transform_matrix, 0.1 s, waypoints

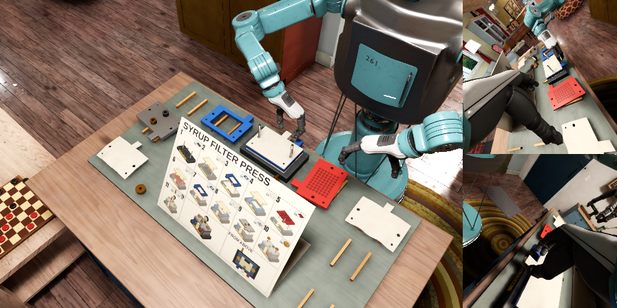R 491 -120 89, 7 1 -100, -7 100 0, 34, tips 15 22 124, 21 71 125, 4 72 125. L 559 162 213, 0 0 -100, -28 96 0, 96, tips 15 16 121, 21 -110 122, 4 -109 123. Base. Camera 1196 301 1012, -44 -42 -79, -66 75 -3
right matrix: -0.995 -0.071 0.070 0.491 -0.070 0.997 0.009 -0.120 -0.070 0.004 -0.998 0.089; gripper: 0.034; thumb: 0.015 0.022 0.124; index: 0.021 0.071 0.125; middle: 0.004 0.072 0.125
left matrix: -0.961 -0.275 0.001 0.559 -0.275 0.961 -0.002 0.162 0.000 -0.002 -1.000 0.213; gripper: 0.096; thumb: 0.015 0.016 0.121; index: 0.021 -0.110 0.122; middle: 0.004 -0.109 0.123
base: 0.000 0.000 0.000

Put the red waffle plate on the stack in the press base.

right matrix: -0.995 -0.071 0.069 0.491 -0.070 0.997 0.009 -0.120 -0.069 0.004 -0.998 0.097; gripper: 0.035; thumb: 0.014 0.021 0.124; index: 0.021 0.073 0.125
left matrix: -0.961 -0.277 0.002 0.559 -0.277 0.961 0.000 0.162 -0.002 -0.001 -1.000 0.214; middle: 0.004 -0.110 0.123
